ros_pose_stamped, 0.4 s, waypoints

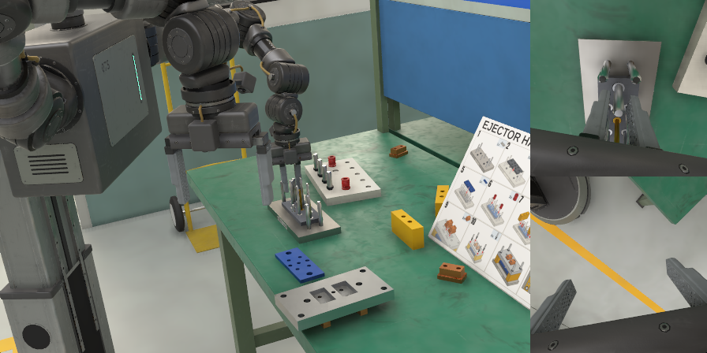R 411 -390 1221, 0 0 -100, 99 -13 0, 110. L 365 422 896, 0 0 -100, 96 29 0, 22. Base. Camera 646 -1220 1568, -19 91 -36, 98 16 -11
right_pose: {position: {x: 0.4107, y: -0.3896, z: 1.2212}, orientation: {x: -0.751, y: -0.660, z: -0.002, w: 0.001}}
right_gripper: {position: 0.1100}
left_pose: {position: {x: 0.3648, y: 0.4224, z: 0.8959}, orientation: {x: 0.598, y: 0.802, z: 0.001, w: 0.000}}
left_gripper: {position: 0.0219}
base: {forward: 0.0000, left: 0.0000, turn_left: 0.000}

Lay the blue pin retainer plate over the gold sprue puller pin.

right_pose: {position: {x: 0.4106, y: -0.3894, z: 1.2213}, orientation: {x: -0.751, y: -0.660, z: -0.002, w: 0.001}}
left_pose: {position: {x: 0.3652, y: 0.4177, z: 0.9460}, orientation: {x: 0.598, y: 0.802, z: 0.001, w: 0.001}}
